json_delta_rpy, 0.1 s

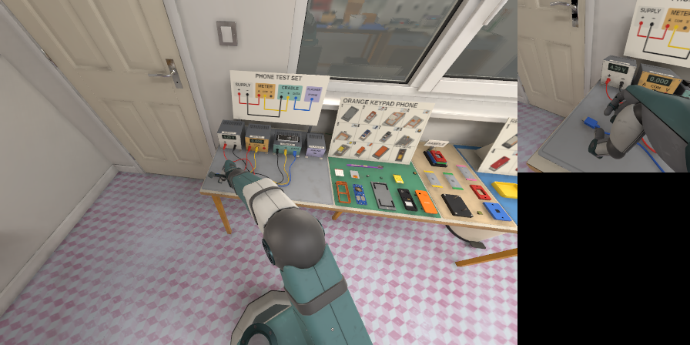R 32 761 45, -43 36 -83, 58 81 5, 18, tips 17 24 107, 17 70 108, 6 44 74. Base. Head 64 52. Camera -27 241 696, 27 55 -79, 90 -44 0

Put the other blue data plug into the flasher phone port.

{"arm": {"position": {"x": -2.2, "y": -0.6, "z": -1.1}, "rotation": {"roll": 0.3, "pitch": 1.9, "yaw": -1.4}, "grip": 0.19}}
